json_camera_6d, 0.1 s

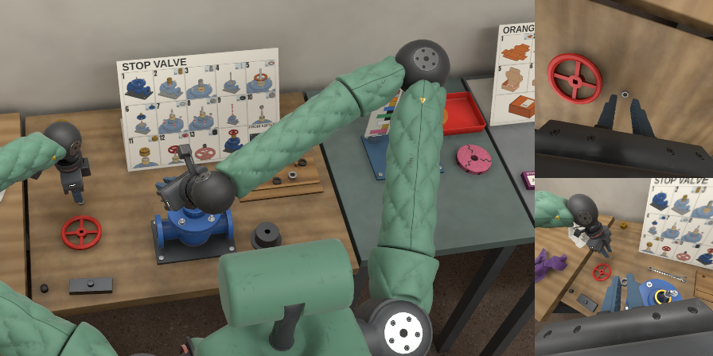R -228 14 1719, -58 -7 81, 71 -53 46, 12. L -478 37 1949, -3 60 80, -24 -78 57, 25. Base. Camera 2437, 10 -61 -79
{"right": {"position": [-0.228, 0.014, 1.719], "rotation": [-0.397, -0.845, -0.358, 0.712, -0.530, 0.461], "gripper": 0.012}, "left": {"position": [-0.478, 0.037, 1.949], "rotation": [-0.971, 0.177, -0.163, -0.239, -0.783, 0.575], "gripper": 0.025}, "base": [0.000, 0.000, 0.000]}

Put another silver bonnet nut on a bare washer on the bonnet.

{"right": {"position": [-0.198, 0.009, 1.717], "rotation": [-0.494, -0.759, -0.423, 0.514, -0.648, 0.563], "gripper": 0.000}, "left": {"position": [-0.478, 0.037, 1.949], "rotation": [-0.971, 0.177, -0.163, -0.239, -0.783, 0.575], "gripper": 0.025}, "base": [0.000, 0.000, 0.000]}
